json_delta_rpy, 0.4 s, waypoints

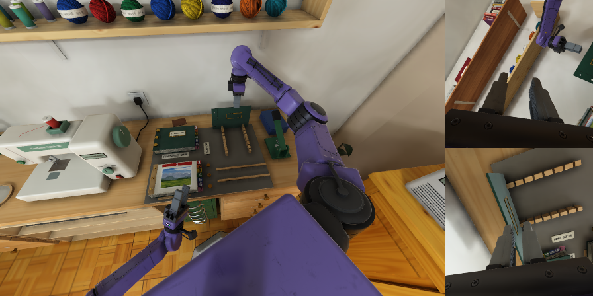R 602 -417 959, 0 1 -100, -86 50 1, 16. L 350 -14 901, 42 -57 70, 41 -57 -71, 36. Base. Head -31 54. Camera 113 -38 1425, 50 -31 -81, -52 -85 0

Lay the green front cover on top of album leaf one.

{"right": {"position": {"x": 5.6, "y": -37.7, "z": -1.0}, "rotation": {"roll": -0.7, "pitch": -0.1, "yaw": 6.4}}, "left": {"position": {"x": -0.2, "y": 0.6, "z": 0.2}, "rotation": {"roll": -0.1, "pitch": -0.4, "yaw": 0.1}}}
